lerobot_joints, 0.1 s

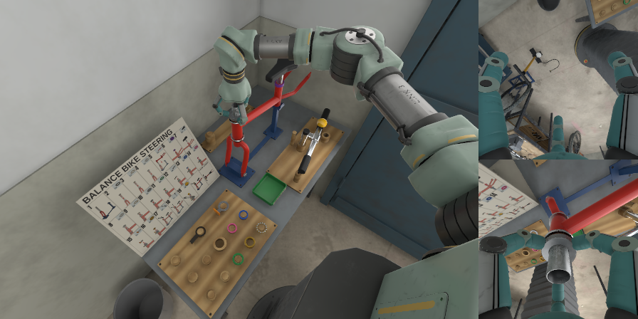R joints 92 47 -101 66 -115 98 -40, 590 -403 322, 0 1 -100, -88 -48 -1, 39, tips 0 -27 133, 23 14 132, -25 14 132. L joints 135 59 -106 102 -114 137 -97, 408 349 594, 0 0 -100, 0 -100 0, 142, tips 0 82 147, 71 -41 147, -71 -41 147. Torso joints 485. Base. Camera 246 47 897, 34 -45 -82, -82 -57 -3
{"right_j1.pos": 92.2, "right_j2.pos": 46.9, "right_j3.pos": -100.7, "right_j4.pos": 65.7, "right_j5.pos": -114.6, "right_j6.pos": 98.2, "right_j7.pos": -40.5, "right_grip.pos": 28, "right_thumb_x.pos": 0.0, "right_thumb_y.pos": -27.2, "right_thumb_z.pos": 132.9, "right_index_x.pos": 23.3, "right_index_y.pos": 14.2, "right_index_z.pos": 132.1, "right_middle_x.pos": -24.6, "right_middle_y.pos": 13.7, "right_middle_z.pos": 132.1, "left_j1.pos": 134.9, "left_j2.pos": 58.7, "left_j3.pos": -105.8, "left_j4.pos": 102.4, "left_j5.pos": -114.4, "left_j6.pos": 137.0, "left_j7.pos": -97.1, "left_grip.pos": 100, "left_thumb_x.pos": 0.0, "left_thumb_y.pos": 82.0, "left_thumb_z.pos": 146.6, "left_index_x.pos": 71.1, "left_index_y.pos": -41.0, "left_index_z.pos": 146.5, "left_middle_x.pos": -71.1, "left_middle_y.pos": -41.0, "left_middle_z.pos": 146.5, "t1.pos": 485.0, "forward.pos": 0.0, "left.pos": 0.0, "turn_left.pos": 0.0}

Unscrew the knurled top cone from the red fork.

{"right_j1.pos": 93.9, "right_j2.pos": 46.7, "right_j3.pos": -103.8, "right_j4.pos": 66.1, "right_j5.pos": -112.3, "right_j6.pos": 96.5, "right_j7.pos": -72.8, "right_grip.pos": 17, "right_thumb_x.pos": 0.0, "right_thumb_y.pos": -11.2, "right_thumb_z.pos": 123.9, "right_index_x.pos": 6.3, "right_index_y.pos": 2.2, "right_index_z.pos": 120.1, "right_middle_x.pos": -4.8, "right_middle_y.pos": 2.9, "right_middle_z.pos": 119.7, "left_j1.pos": 134.9, "left_j2.pos": 58.7, "left_j3.pos": -105.8, "left_j4.pos": 102.5, "left_j5.pos": -114.4, "left_j6.pos": 137.0, "left_j7.pos": -97.1, "left_grip.pos": 100, "left_thumb_x.pos": 0.0, "left_thumb_y.pos": 82.0, "left_thumb_z.pos": 146.6, "left_index_x.pos": 71.1, "left_index_y.pos": -41.1, "left_index_z.pos": 146.5, "left_middle_x.pos": -71.1, "left_middle_y.pos": -41.0, "left_middle_z.pos": 146.5, "t1.pos": 485.0, "forward.pos": -0.1, "left.pos": -0.1, "turn_left.pos": 0.0}
